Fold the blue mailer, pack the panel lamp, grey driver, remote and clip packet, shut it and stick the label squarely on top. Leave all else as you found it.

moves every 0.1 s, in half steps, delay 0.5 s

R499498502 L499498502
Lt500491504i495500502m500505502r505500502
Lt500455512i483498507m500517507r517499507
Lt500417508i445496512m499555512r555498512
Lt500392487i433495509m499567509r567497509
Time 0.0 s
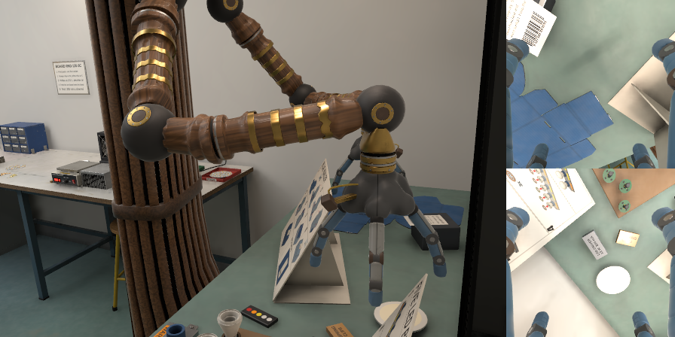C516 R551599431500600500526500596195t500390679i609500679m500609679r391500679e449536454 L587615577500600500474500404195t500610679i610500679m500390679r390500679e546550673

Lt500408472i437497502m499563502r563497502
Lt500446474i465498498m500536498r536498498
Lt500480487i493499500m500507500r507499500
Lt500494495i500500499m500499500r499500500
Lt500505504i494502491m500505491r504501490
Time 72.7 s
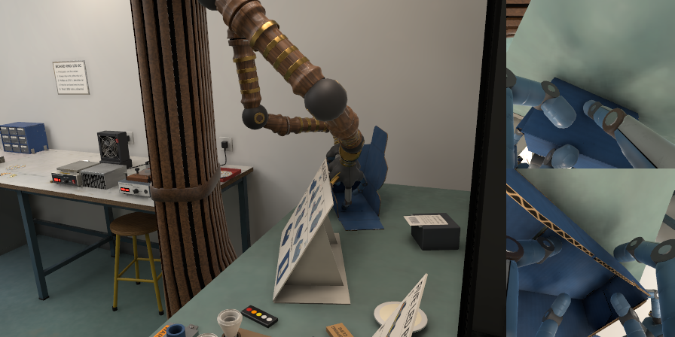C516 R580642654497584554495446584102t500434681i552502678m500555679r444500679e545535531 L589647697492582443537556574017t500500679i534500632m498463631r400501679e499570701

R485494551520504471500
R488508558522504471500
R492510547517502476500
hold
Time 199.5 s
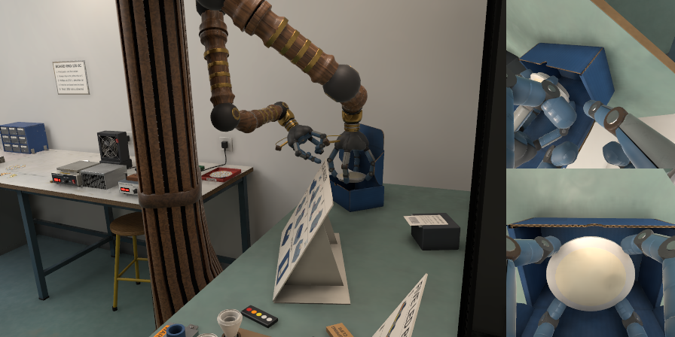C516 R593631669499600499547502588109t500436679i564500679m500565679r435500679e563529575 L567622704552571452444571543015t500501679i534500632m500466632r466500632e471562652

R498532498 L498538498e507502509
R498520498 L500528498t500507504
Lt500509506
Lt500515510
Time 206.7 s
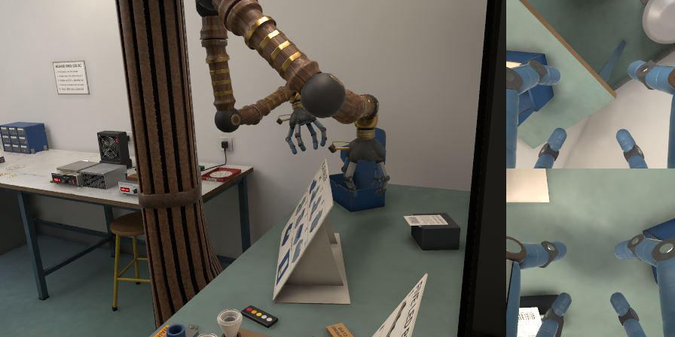C516 R591623605500600501582500557090t500445679i555500679m500555679r446500679e541531518 L560615740520593470416532544118t500575679i563500679m500437679r433500679e471570692

R509498410500562500500e445518482 Lt500488500i487500500m500512500r513500500
R507498412498562500500e447518486 Lt500488500i494500500m500506500r512500500
R500500418498562500500e448518492 Lt500488500i495500500m500505500r506500500
R498498418498564500500e448518494 Lt500488500r504500500
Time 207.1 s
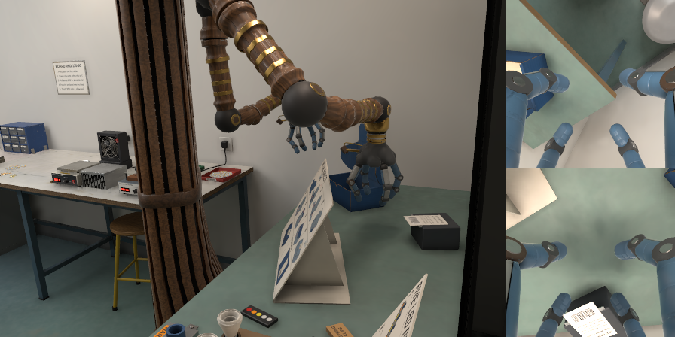C516 R595623587500600500599500511089t500446678i555500679m500555679r445500679e528535511 L560615740520593470416532544090t500561679i549500679m500451679r448500679e471570692

R495498415498564500500e448518496 Lt500496499i490500497m500510497r509500497
R491498411498562500500e448516498 Lt500499500i499500500m500501500r501500500
R489498403498558500500e448512496 Lt500498499i498500499m500502499r502500499
R486500397498554500500e452510494 Lt500490497i490500496m500510496r510500496
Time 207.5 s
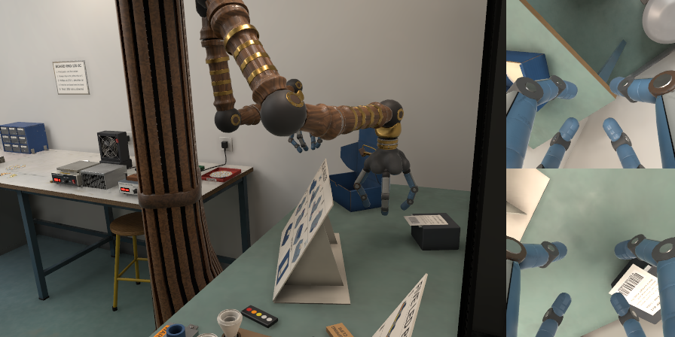C516 R597623567499600501593501464089t500446678i555500679m500555679r445500679e516539507 L560615740520593470416532544063t500545679i537500679m500463679r463500679e471571692

R482498394498542500500e457502487 Lt500497500i502500500m500498500r498500500
R480498396498526500500e461492481 Lt500498500i497500499m500503499r503500499
R478498394498516500500e464486477 Lt500503502i507500503m500493503r493500503
R472498396500512500500e464484475 Lr495500502
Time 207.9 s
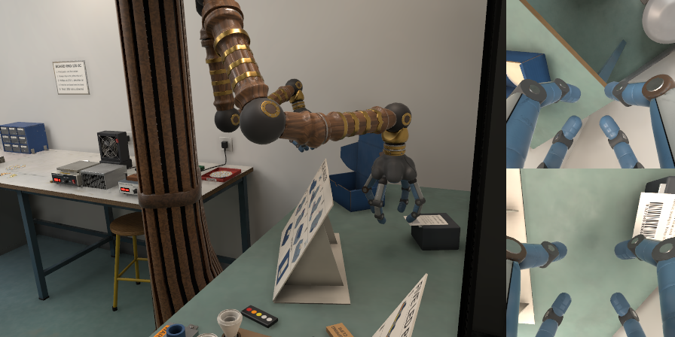C516 R596623548500600501566501425089t500446678i555500679m500555679r445500679e503543505 L560615740520593470416532544051t500539679i532500678m500468678r468500678e471570692

R468498399500510500500e462484475
R464498399498508500500e464484477
R460498401498508500500e464484479
R458498400500508500500e464482479
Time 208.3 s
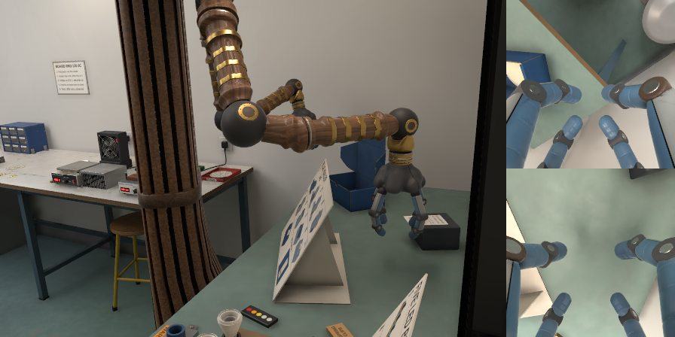C516 R593623524500600500542500409089t500446678i555500679m500555679r445500679e492543503 L560615740520593470416532544044t500533678i530500677m500470677r470500677e471570692

R455500402500506500500e467482479
R453500404498506500500e469482482
R453500404498506500500e471480482
R453500404500504500500e475480482
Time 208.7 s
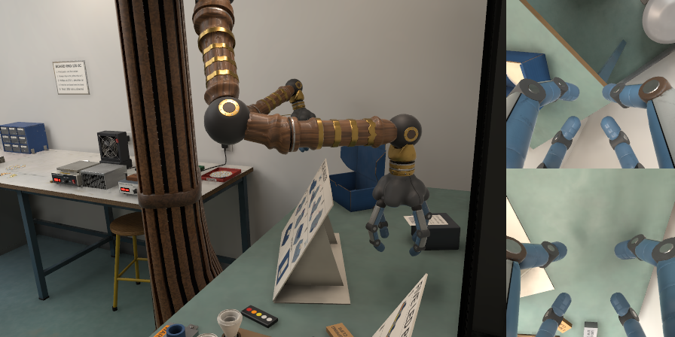C516 R586624502500600500535500406089t500446678i555500679m500555679r445500679e483540497 L560615740520593470416532544049t500535679i534500679m500466679r465500679e471570693

R451500404500502500500e478464468
R451502404500504500500e482436448
R453504406e490428447
R455506408e497442460
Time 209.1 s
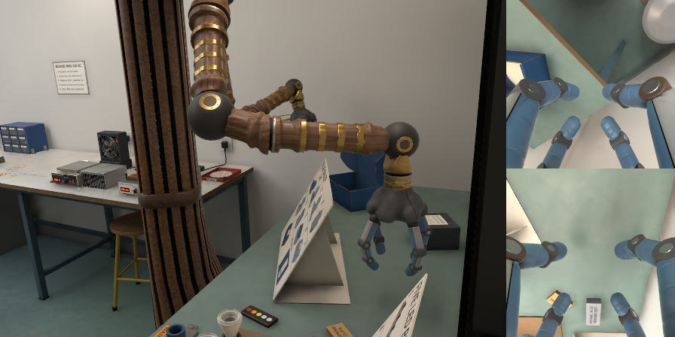C516 R577624482500600500531500405089t500446678i555500679m500555679r445500679e475536493 L560615740520593470416532544049t500535679i534500679m500466679r465500679e471570693

R464520425e506472480
R472538442e514500499
R477552456e521514510
R479556462e525518512
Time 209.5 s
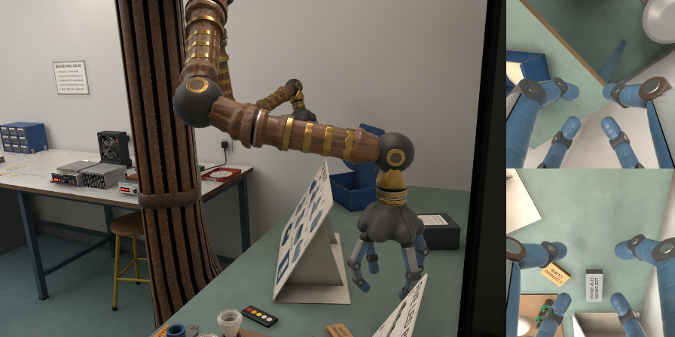C516 R566625458500600501528501404089t500446678i555500679m500555679r445500679e470527486 L560615740520593470416532544049t500535679i534500679m500466679r465500679e471571693

R486538477e519514510
R494514494e508506505
hold
R498496504
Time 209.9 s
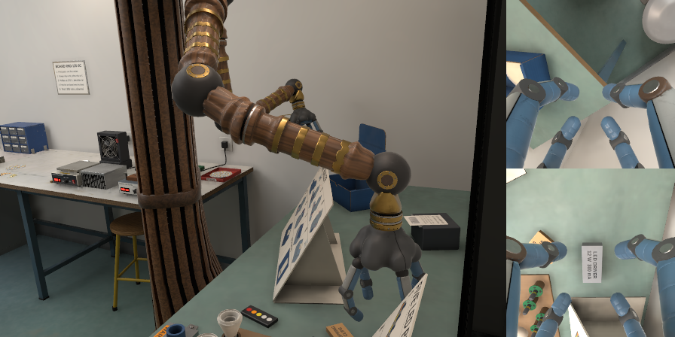C516 R559630444500600501528501404090t500446678i555500679m500555679r445500679e470520481 L560615740520593470416532544049t500535679i534500679m500466679r465500679e471571693

hold
hold
hold
L498500504
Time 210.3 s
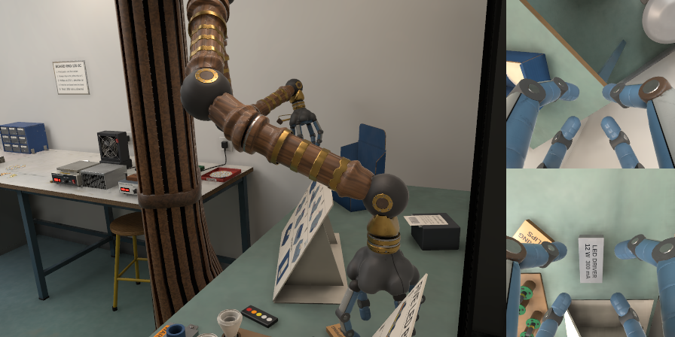C516 R557639438500600501528501404090t500446678i555500679m500555679r445500679e474523482 L560615740520593470416532544049t500535679i534500679m500466679r465500679e471570693

R500496504
L498500504
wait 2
R498518498t500503500i496500500m500496500r504500500
R498536498498498500500t500504500i495500500m500495500r505500500
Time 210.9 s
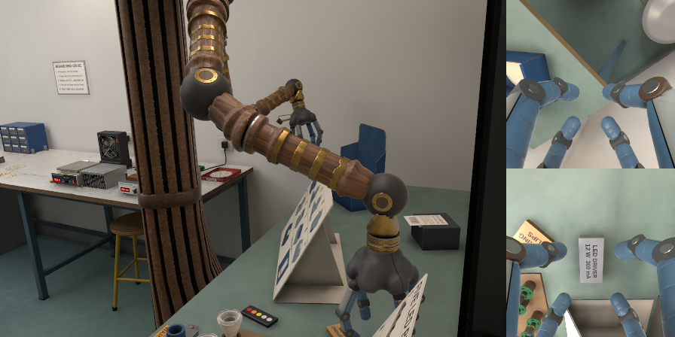C516 R556639438500600501528501404090t500446678i555500679m500555679r445500679e474523482 L560615740520593470416532544049t500535679i534500679m500466679r465500679e471571693

R500540500
R500534500t500504500i495500500m500495500r505500500
R498532502t500499500i499500500m500499500r501500500
R498530504t500503500i495500499m500495499r505500499
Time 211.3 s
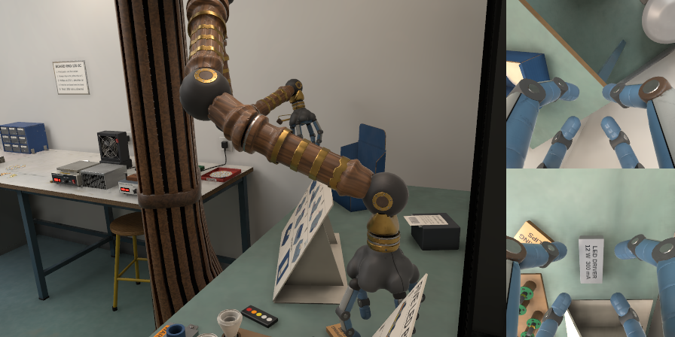C516 R557638438500600501528501404090t500446678i555500679m500555679r445500679e474523482 L560615741520593470416532544049t500535679i534500679m500466679r465500679e471571693

R498518502t500501500i499500500m500499500r501500500
Ri497500499m500497499r503500499
Rt500505499i491500498m500491498r509500498
Rt500500501i499500500m500499500r501500500
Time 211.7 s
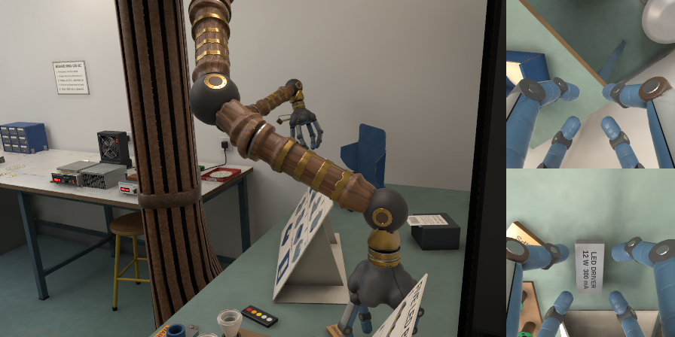C516 R557647437500600500529500404080t500450678i550500679m500550679r450500679e479526485 L560615740520593470416532544049t500535679i534500679m500466679r465500679e471571693

Rt500503499i496500499m500496499r504500499
Rt500502501i500500502m500500502r500500502
Rt500508500i493500501m500493501r507500501
Rt500510501i491500501m500491501r509500501
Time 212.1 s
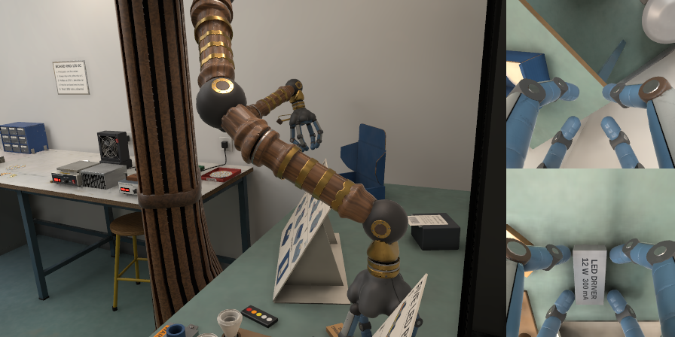C516 R557652438500600500529500404076t500452678i547500678m500547678r453500678e481528487 L560615740520593470416532544049t500535679i534500679m500466679r465500679e471571693

Rt500512500i489500500m500488500r512500500
Rt500501499i497500499m499497499r503500499
Rt500504497i492499496m498492496r508501496
Rt500507495i486498493m498486493r513501493
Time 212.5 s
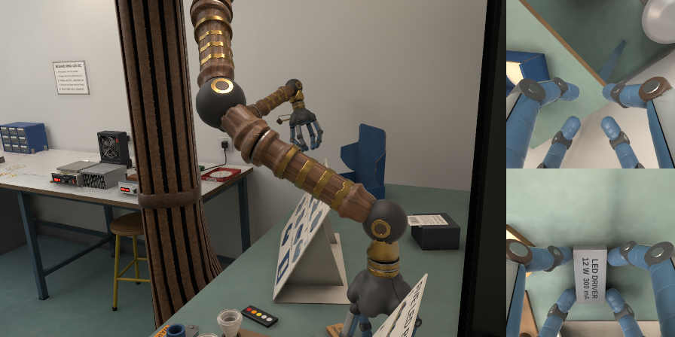C516 R557651438500600500529500404069t500454678i543500677m500543677r457500677e481528487 L560615740520593470416532544049t500535679i534500679m500466679r465500679e471571693

Rt500509496m498486493r514502493
Rm498487494
Rr513503495
Ri487497495r513504495
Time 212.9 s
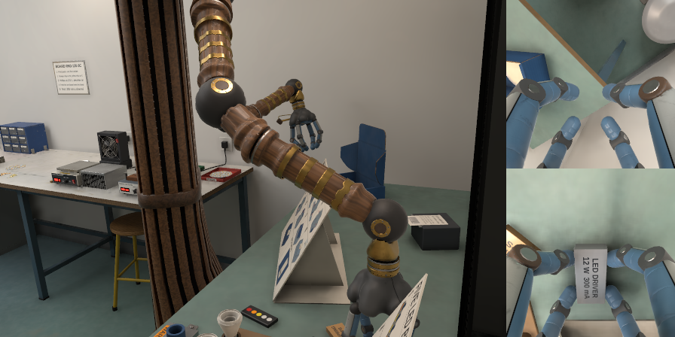C516 R557651438500600500529500404058t500461680i538501680m501539681r462500680e481528486 L560615741520593470416532544049t500535679i534500679m500466679r465500679e471571693

hold
hold
R498478502e493488489
R498456502e481478483
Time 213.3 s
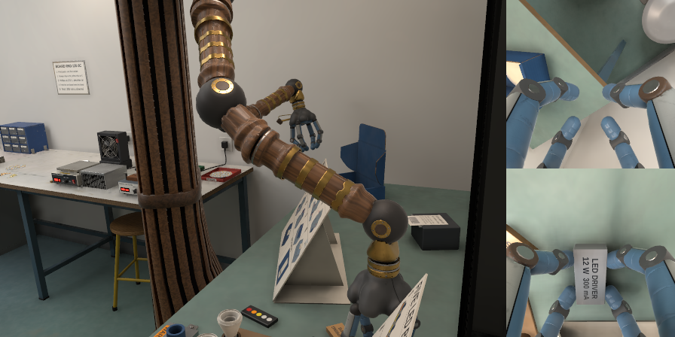C516 R557652438500600500529500404056t500461678i537501678m501537678r463498678e481528487 L560615740520593470416532544049t500535679i534500679m500466679r465500679e471571693

R496432502
R499420508i487496494m496488495r512505495
R510414529
R522420556e473476484
R530442579502500500500e487486491
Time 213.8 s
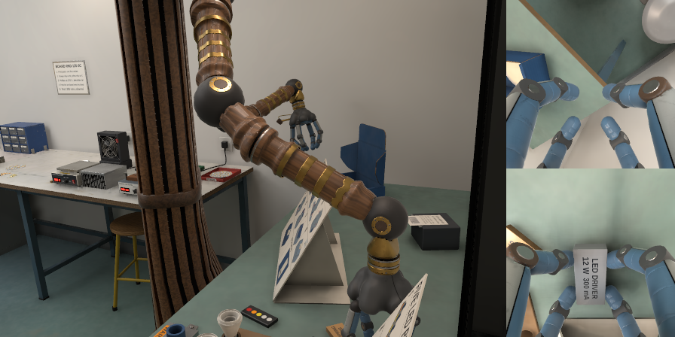C516 R557649438500600500529500404056t500461678i537501678m502537678r463499678e480527486 L560615740520593470416532544049t500535679i534500679m500466679r465500679e471571693

R537466593e502500500
R542482600e513510507
R542488600502498500500i488495495r513505495e521514510
R544492600502496500500e527516510
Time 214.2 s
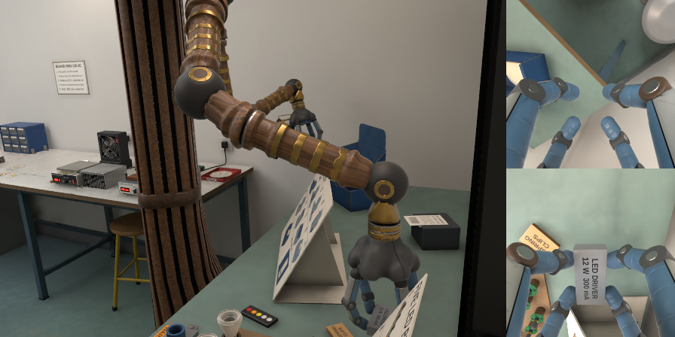C516 R559632442500600499529499404056t500461678i537501678m502537678r463499678e471522482 L560615740520593470416532544049t500535679i534500679m500466679r465500679e471570693

R544492600500496500500e533518511
R544492600500496500500e537518511
R543494598500496500500e541516513
R542496600502494500500i487495495m495488495r513506495e543516515
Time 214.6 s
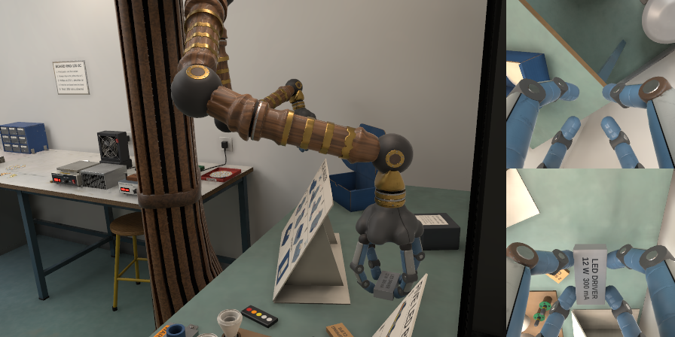C516 R567625461500600500529500404056t500461678i537501678m502537678r463499678e470521481 L560615741520593470416532544049t500535679i534500679m500466679r465500679e471570693

R540494599502492500500e545516516
R538494601502492500500e547518518
R536496601500492498500e549518520
R532496603500492498500e548516522
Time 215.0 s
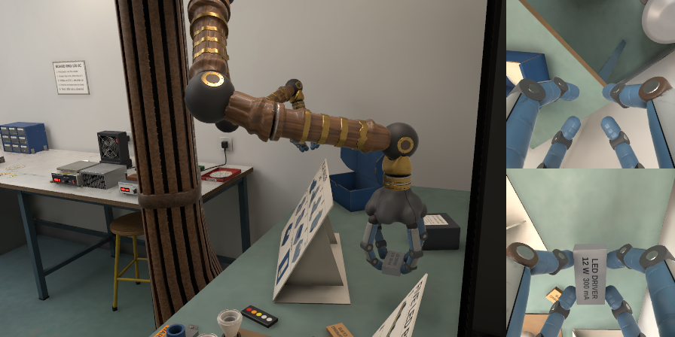C516 R577624483500600500532500405056t500461678i537501678m502537678r463499678e476524484 L560615740520593470416532544049t500535679i534500679m500466679r465500679e471571693

R528496604500492500500i488494495m494488495r513507495e550518524
R524498606500488500500e550518526
R520498604500486498500e550516526
R516496606502476498500e550510524
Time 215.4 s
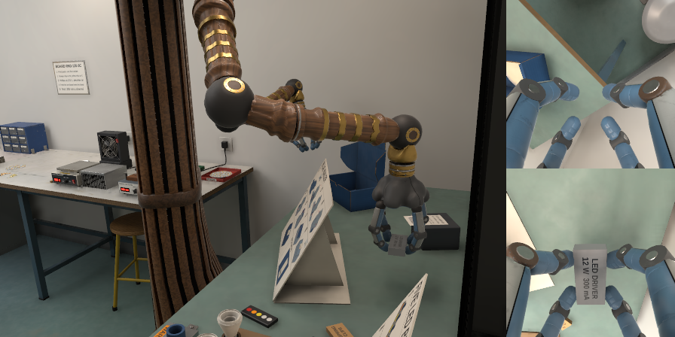C516 R587623505499600500537501407056t500461678i537501678m502537678r463499678e486528487 L560615740520593470416532544049t500535679i534500679m500466679r465500679e471570693

R512498607502464500500e556504522
R510498605500450500500e563494519
R508498601500442498500e565488517
R505496595502438498500e563484515
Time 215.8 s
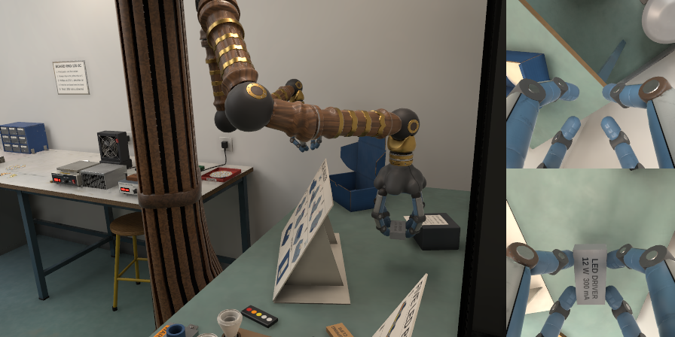C516 R593623527500600500544500410057t500461678i537501678m502537678r463500678e496532492 L560615741520593470416532544049t500535679i534500679m500466679r465500679e471570693

R500498582502442500500
R498496548500464500500
Ri488493495m493488495
hold
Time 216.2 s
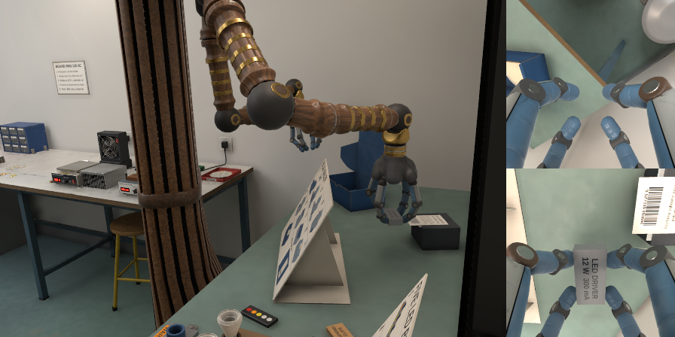C516 R597623550500600500569500428057t500461678i537501678m502537678r463500678e508532496 L560615741520593470416532544049t500535679i534500679m500466679r465500679e471570693

R498498500
R497498508502496500500
R497498538500474500500
R497498570500450500500
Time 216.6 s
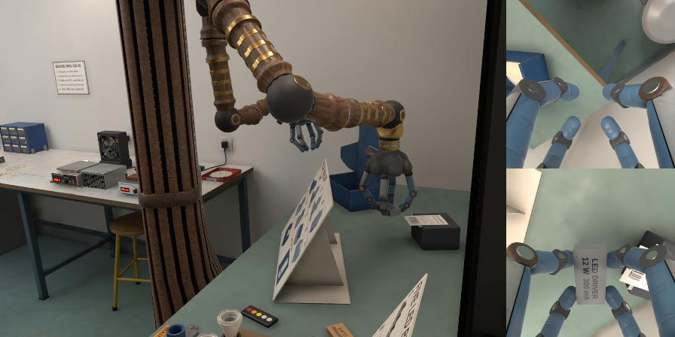C516 R597623564500600499590500455057t500461678i537501678m502537678r463500678e519530499 L560615741520593470416532544049t500535679i534500679m500466679r465500679e471570693

R495498588500438500500e568482527
R491498590500438500500e570480532
R487498591500438498500i488492495m492488495r513508495e567482537
R483496591500438498500
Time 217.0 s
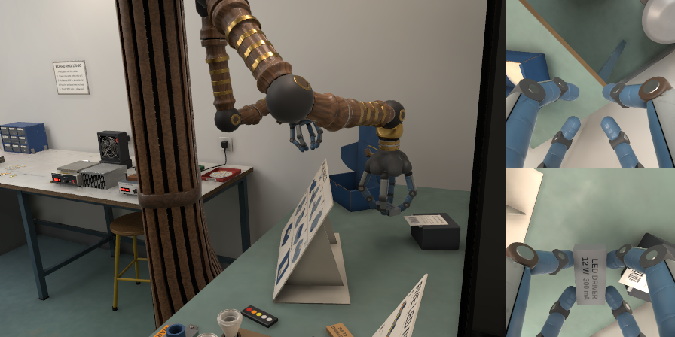C516 R597623565500600500591501459057t500461678i537500678m501537678r463499678e519529499 L560615740520593470416532544049t500535679i534500679m500466679r465500679e471570693

R481496585500438500500
R482498581502438500500
R484498581502438500500
R482498583500438500500e562480557
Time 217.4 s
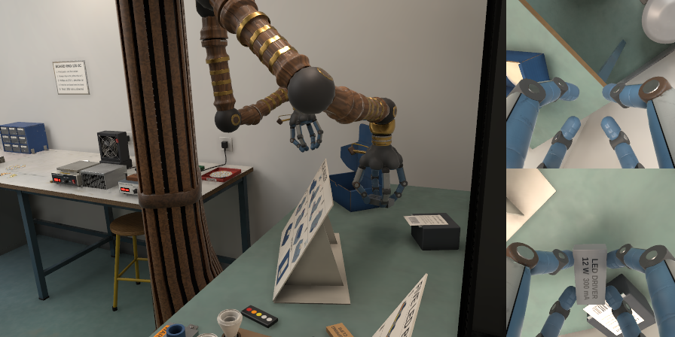C516 R596623584499600500600501503057t500461678i537500678m501537678r463499678e532526504 L560615741520593470416532544049t500535679i534500679m500466679r465500679e471571693

R479498591500438500500e563480565
R478498597502442500500e556486575
R478498603502456500500e548498582
R478498605500472500500e539506587
